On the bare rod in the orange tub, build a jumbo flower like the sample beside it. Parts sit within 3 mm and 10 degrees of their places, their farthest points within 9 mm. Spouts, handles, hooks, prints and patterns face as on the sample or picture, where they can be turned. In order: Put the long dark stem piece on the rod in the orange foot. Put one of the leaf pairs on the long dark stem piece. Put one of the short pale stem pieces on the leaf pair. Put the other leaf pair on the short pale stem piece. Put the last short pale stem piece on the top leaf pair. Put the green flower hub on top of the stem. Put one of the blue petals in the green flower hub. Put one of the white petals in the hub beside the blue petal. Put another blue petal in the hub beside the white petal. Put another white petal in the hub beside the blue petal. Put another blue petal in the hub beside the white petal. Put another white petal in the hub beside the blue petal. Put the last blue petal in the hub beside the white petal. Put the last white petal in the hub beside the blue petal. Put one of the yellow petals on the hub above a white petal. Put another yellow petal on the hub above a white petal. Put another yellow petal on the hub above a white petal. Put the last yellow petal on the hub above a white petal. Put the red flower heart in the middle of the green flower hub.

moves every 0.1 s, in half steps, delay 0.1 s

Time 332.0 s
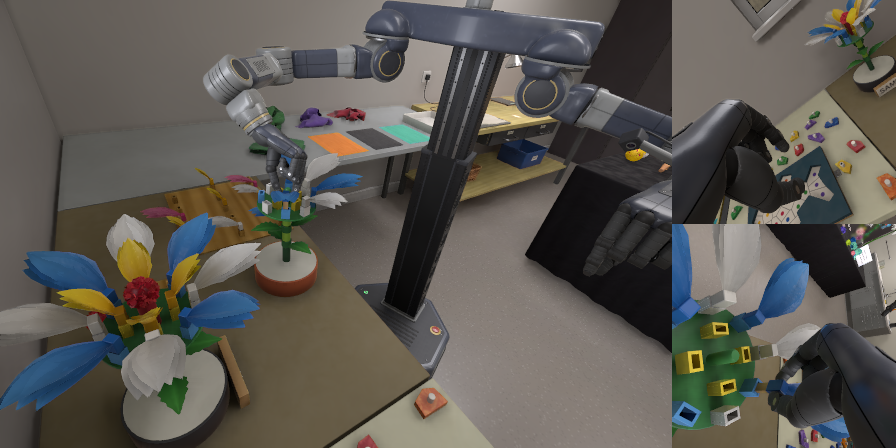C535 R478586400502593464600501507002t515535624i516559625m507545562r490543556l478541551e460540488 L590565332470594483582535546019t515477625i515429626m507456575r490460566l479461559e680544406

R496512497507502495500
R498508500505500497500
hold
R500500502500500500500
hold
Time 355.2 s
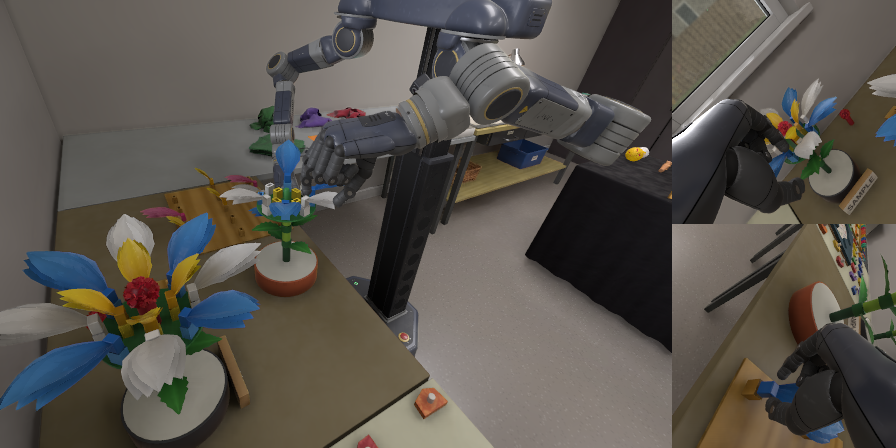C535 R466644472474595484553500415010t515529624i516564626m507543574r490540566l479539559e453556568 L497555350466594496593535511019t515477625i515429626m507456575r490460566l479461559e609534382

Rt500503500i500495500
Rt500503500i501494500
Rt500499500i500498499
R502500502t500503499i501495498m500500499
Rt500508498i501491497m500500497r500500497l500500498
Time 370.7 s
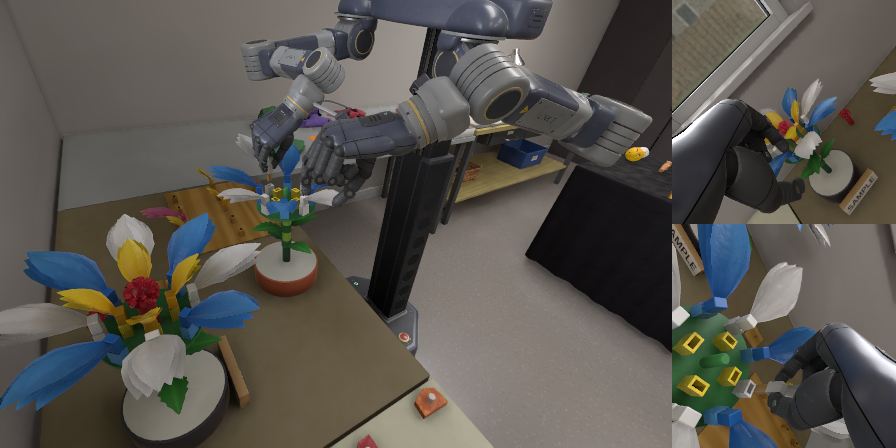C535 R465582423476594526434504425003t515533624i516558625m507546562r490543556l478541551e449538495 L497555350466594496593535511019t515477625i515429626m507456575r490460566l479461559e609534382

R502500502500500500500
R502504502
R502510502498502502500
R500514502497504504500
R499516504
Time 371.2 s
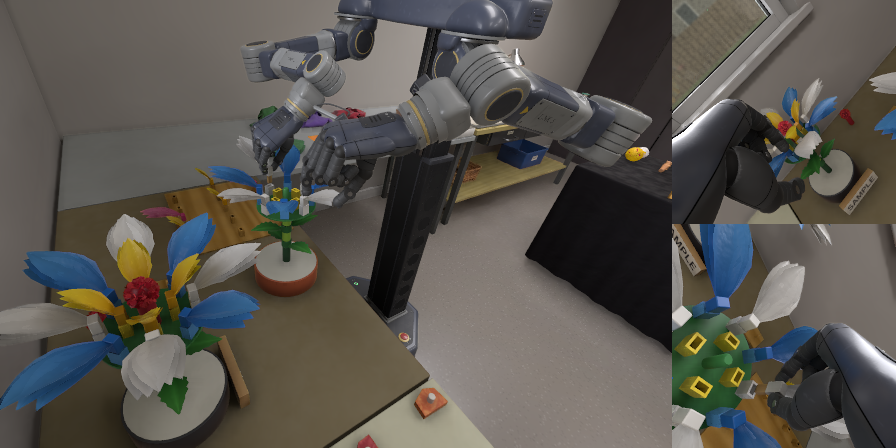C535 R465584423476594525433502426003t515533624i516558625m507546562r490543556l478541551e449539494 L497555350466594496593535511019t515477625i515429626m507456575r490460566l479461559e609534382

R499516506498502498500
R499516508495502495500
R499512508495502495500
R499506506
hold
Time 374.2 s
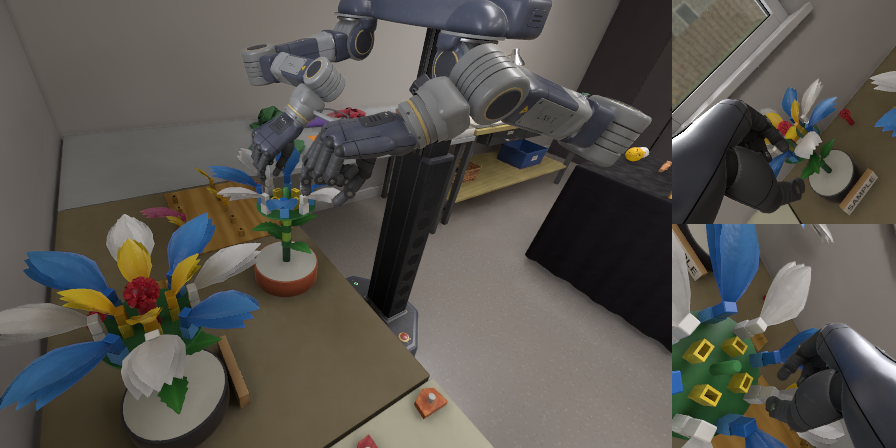C535 R466585421478595522432502426010t515529625i515565626m507543571r490540565l479539557e449541495 L497555350466594496593535511019t515477625i515429626m507456575r490460566l479461559e609534382

R490492496m499500502
Rm500500502
hold
R502500502
R502496502
R502490502
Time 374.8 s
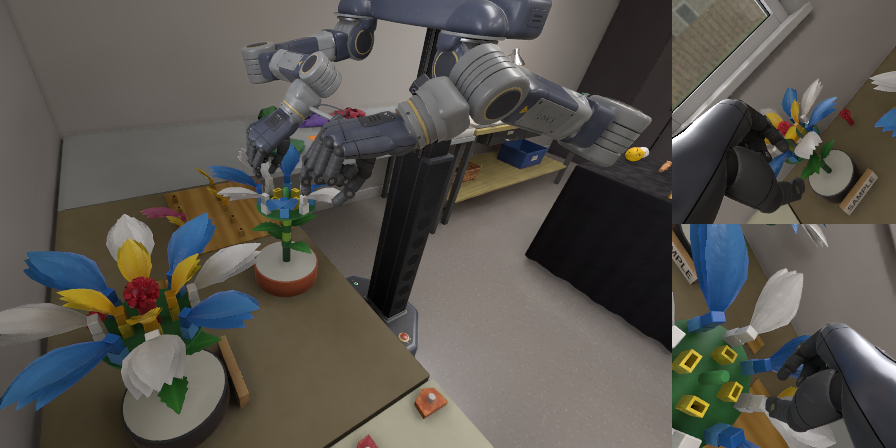C535 R464584420478595522432502427010t515529625i515565626m507543574r490540566l478539559e450540494 L497555350466594496593535511019t515477625i515429626m507456575r490460566l479461559e609534382

R502478502t500497500i500503500
R502462502e499476494
R499448504500498500500e497468495
R495442505500496500500e494470501
R480446513500492500500e485472516
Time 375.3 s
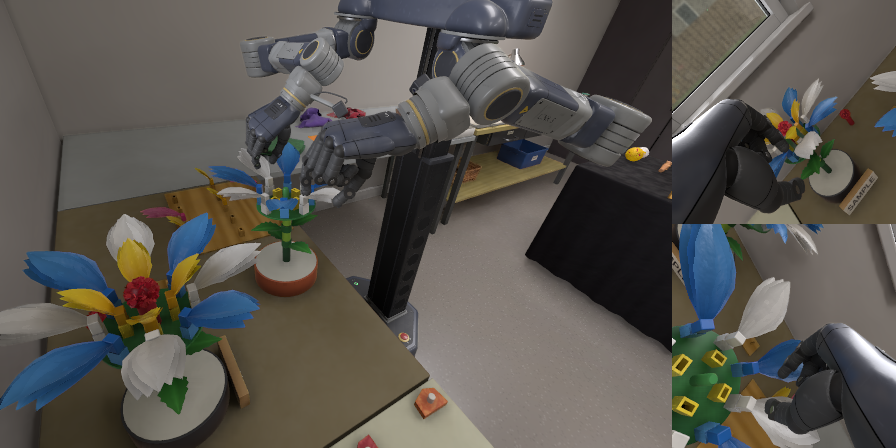C535 R464576419478595522433502426014t515526625i515567626m507543574r490540566l478539559e449535493 L497555350466594496593535511019t515477625i515429626m507456575r490460566l479461559e609534382

R452456525500484500500
R430468531500476500500
R421482536500472500500
R428492535500472500500
R443498527500478500500
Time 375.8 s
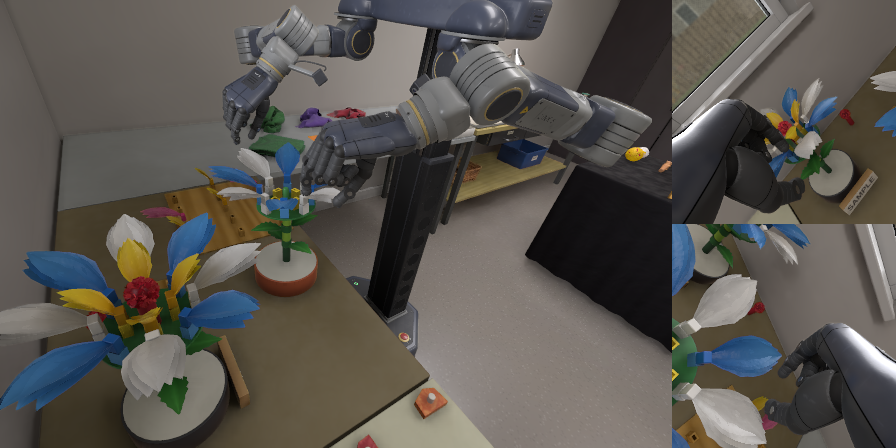C535 R448565426474595518449502414014t515526625i515568626m507543574r490540566l478539559e440532512 L497555350466594496593535511019t515477625i515429626m507456575r490460566l479461559e609534382

R450506524498478500500e487510559
R439518527498472502500e489520571
R432534534500466502500e494530578
R432548534500464500500e498534575
R438560531498464500500
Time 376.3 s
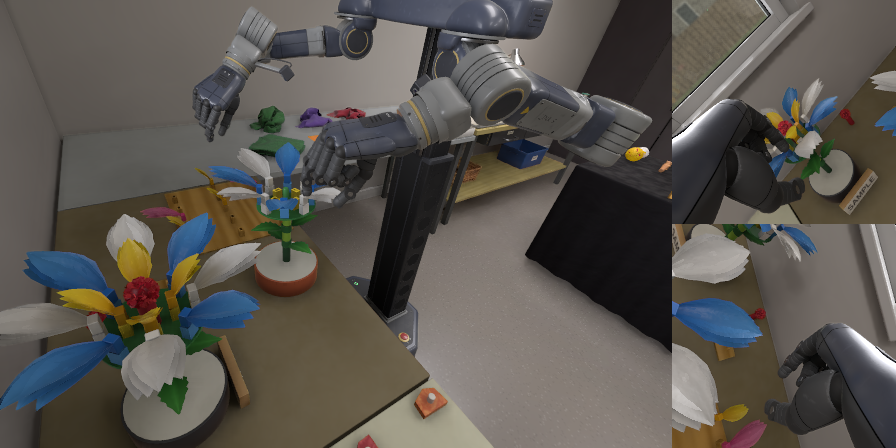C535 R433570432470595511470502405014t515526625i515568626m507543574r490540566l478539559e438536527 L497555349465594496593535511019t515477625i515429626m507456575r490460566l479461559e609534382

R445570528498464500500
R454578523498464502500
R460588520500462502500
R465594519500462502500e517540521
R467596519498464502500
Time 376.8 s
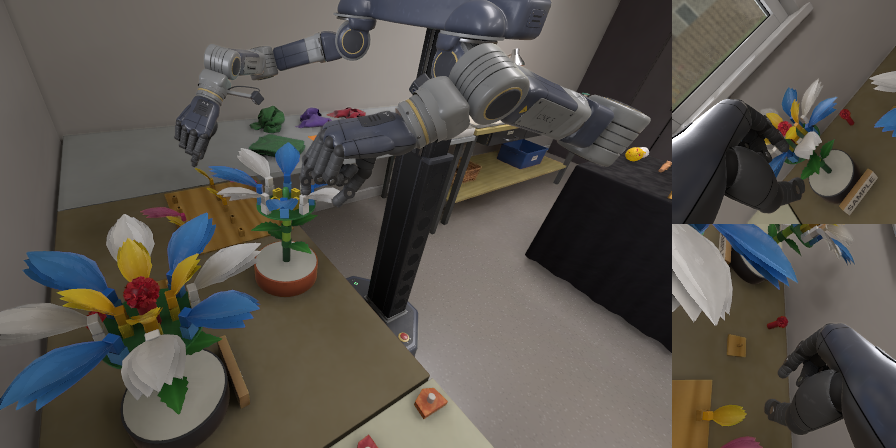C535 R418590438468595500504501400014t515526625i515568626m507543574r490540566l478539559e441549541 L497555350466594496593535511019t515477625i515429626m507456575r490460566l479461559e609534382

R469598519498464500500
R471600518500464500500
R471598516500464502500
R471598516500464502500
R473590514500468502500
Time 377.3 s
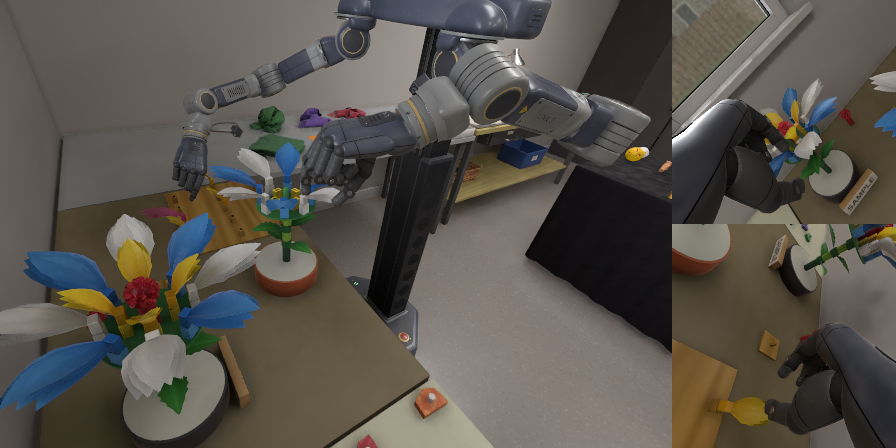C535 R409618442471595488537500407014t515526625i515568626m507543574r490540566l478539559e447561539 L497555350466594496593535511019t515477625i515429626m507456575r490460566l479461559e609534382

R482572511500478502500
R489548508500486502500
R497520506e499498482
R499502504
hold
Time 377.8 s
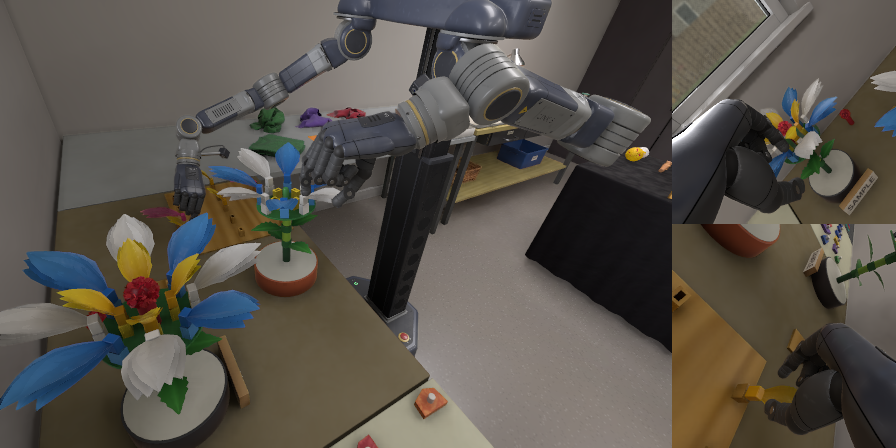C535 R404635444473595483554500416014t515526625i515568626m507543574r490540566l478539559e449566530 L497555350466594496593535511019t515477625i515429626m507456575r490460566l479461559e609534382

hold
R500522502495500505500
R496546499492500511500t500507500i500495500
R494552499494498509500
R494544497t500507500i500494500
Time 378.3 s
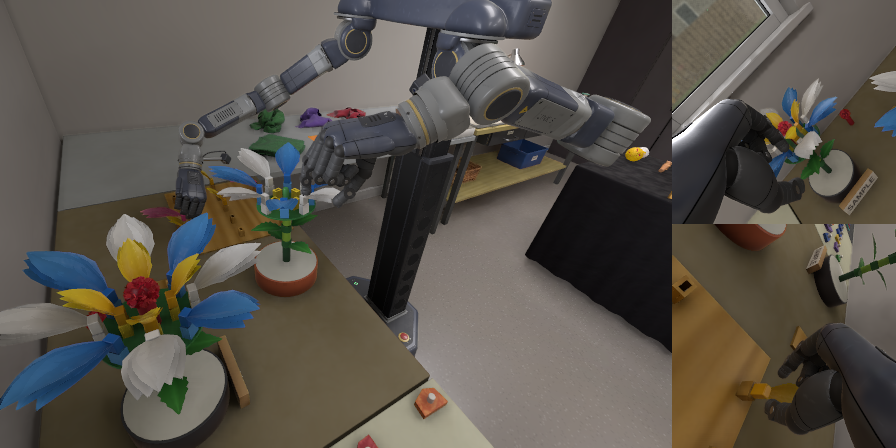C535 R404639444469593480554500416013t515527625i515567626m507543574r490540566l478539559e451568529 L497555350466594496593535511019t515477625i515429626m507456575r490460566l479461559e609534382

R498524500498500502500t500506500i500494500
R500506502t500506500i501494500
Rt500503499i500497499
Rt500507497i501493497m500500499r500500499
R502500502t501511496i502489496m500500497r500500497l501500497
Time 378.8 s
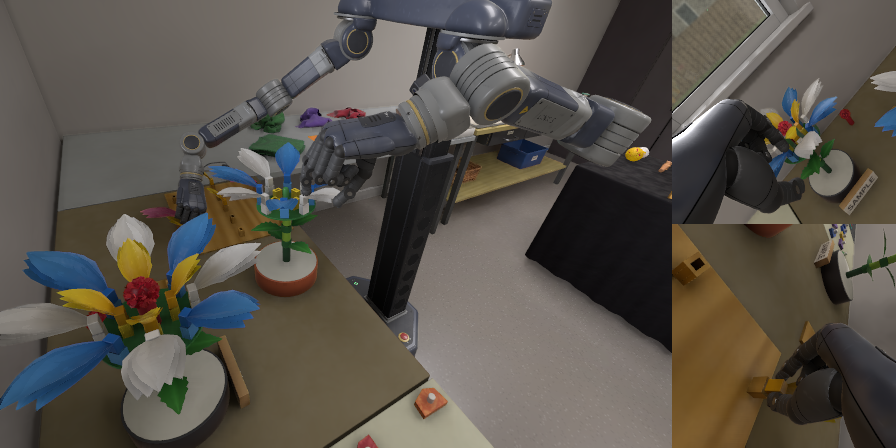C535 R402645443467592479554500416003t515534626i516561626m507543574r490540566l478539559e453570525 L497555350466594496593535511019t515477625i515429626m507456575r490460566l479461559e609534382

Rt501513496i502488496
Rm500500497r500500497
Rm500500497r500500497l501501498
Rm500500497l501501498
R503498505m500500497r500500497l500500498
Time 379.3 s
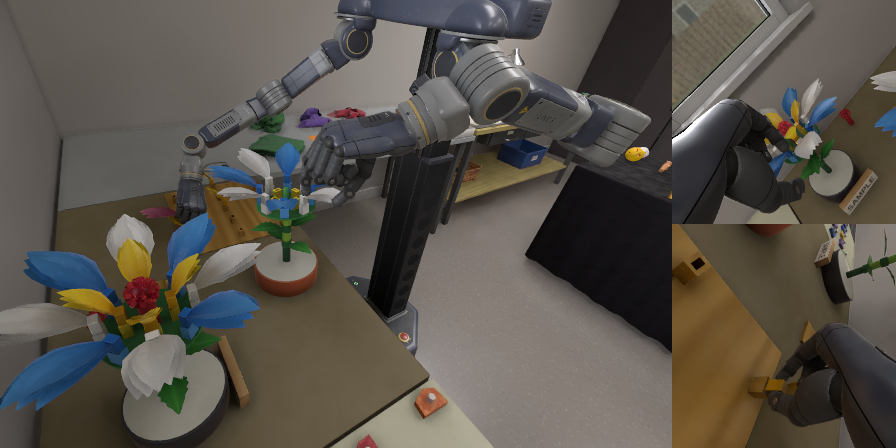C535 R402646443467592479554500416001t515535624i516560625m507544569r490540562l479540555e453570525 L497555350466594496593535511019t515477625i515429626m507456575r490460566l479461559e609534382

Rm500500497r500500497l500500498
hold
Rm500500497r500501498l500501498
hold
R502486502t501510497i501490497m500501497r500501498
R502468502t501509497i501491497l500501499
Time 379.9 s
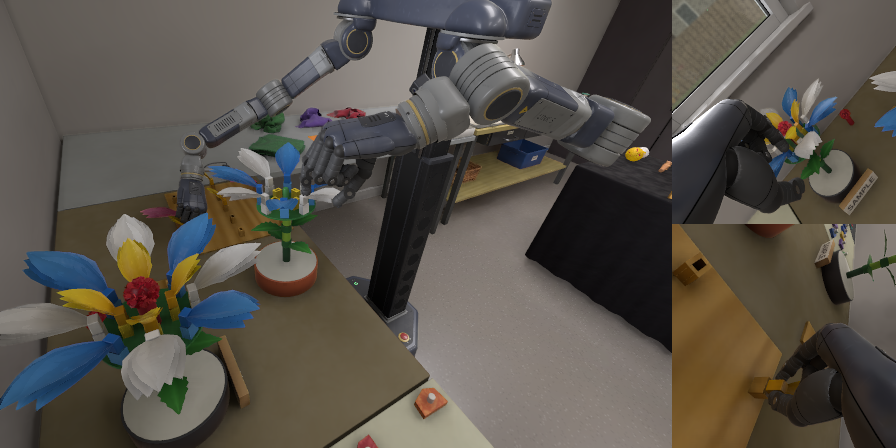C535 R403646443467592479554500416001t515536624i516560625m507544565r490541558l479541552e453570525 L497555350466594496593535511019t515477625i515429626m507456575r490460566l479461559e609534382

R502452502500502500500t501508497i501492497r500501499e486484526
R504442503500506500500i501492498
R510428500500514500500i501493498r499502499
R519410495500520500500t501507498
R528402492500524500500
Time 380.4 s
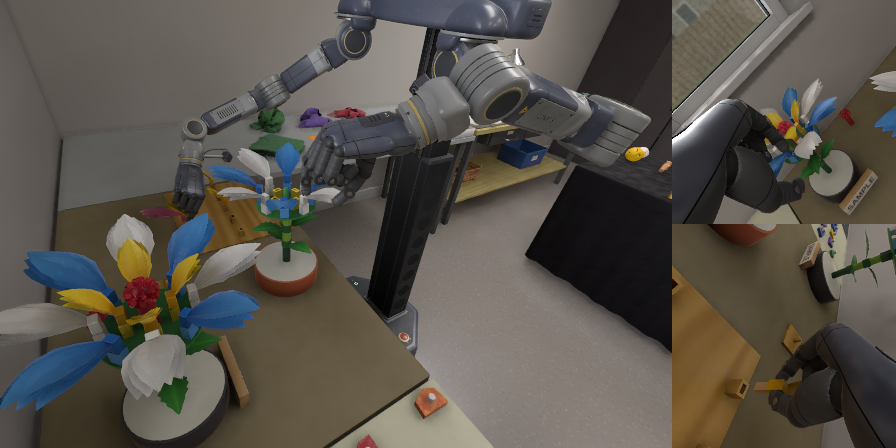C535 R404630442465592481548500412001t515536624i516560625m507545563r490542556l478542551e449566537 L497555350466594496593535511019t515477625i515429626m507456575r490460566l479461559e609534382

R532398491498526500500m500500501e478460539
R534398489498526500500e475452528
R534400491500524500500r500500501l500500501e477452517
R534400489500524500500e479454505
R534400489498526500500e480454497
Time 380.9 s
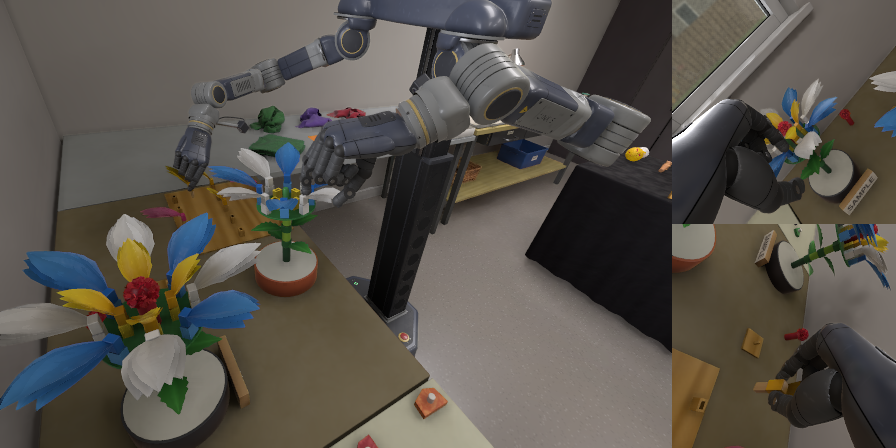C535 R411605440461591489528500404002t515536624i516560625m507545564r490543556l478542551e445556544 L497555350466594496593535511019t515477625i515429626m507456575r490460566l479461559e609534382

R534400489498526500500
R536402490500526500500
R543404486500528500500
R551408484500528500500e483446457
R560416481500530500500e484442447
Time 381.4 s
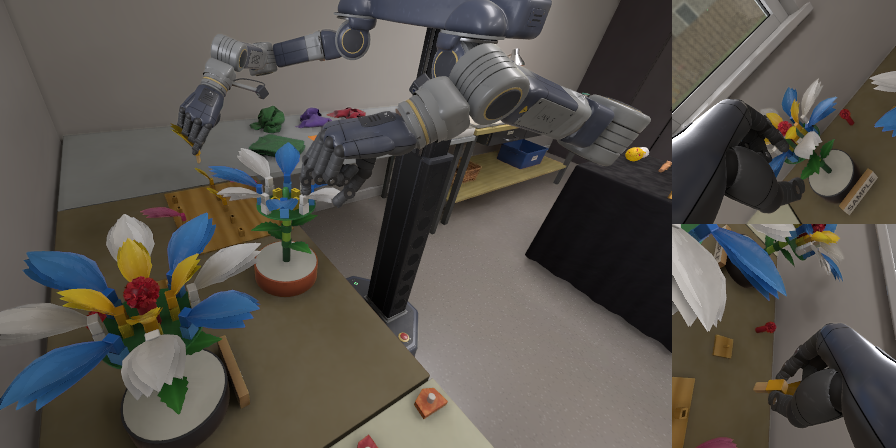C535 R421578437459591498504499400002t515536624i516560625m507545564r490543557l478542552e440544540 L497555350466594496593535511019t515477625i515429626m507456575r490460566l479461559e609534382

R569424476498532500500
R579438474500530500500
R585454473500528500500
R581472474500526500500
R564488482500520500500
